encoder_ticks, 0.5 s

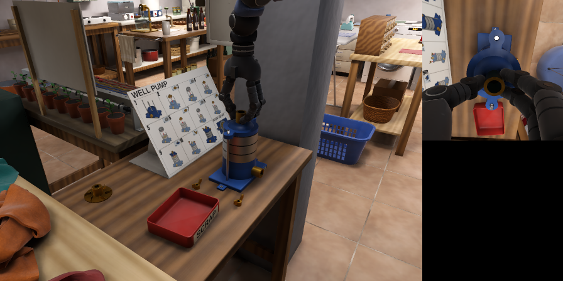R joints 21 133 -34 112 -68 34 -31, 382 -784 210, 0 0 -100, -63 77 0, 20, tips 0 -22 176, 15 21 177, -15 19 177. Torso joints 464. Base. Camera 682 -1 554, -23 -86 -46, -97 26 -1
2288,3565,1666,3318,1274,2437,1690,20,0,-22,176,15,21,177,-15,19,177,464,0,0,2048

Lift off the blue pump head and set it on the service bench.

2288,3577,1675,3314,1266,2452,1685,5,0,4,164,15,0,169,-15,0,170,464,0,0,2048
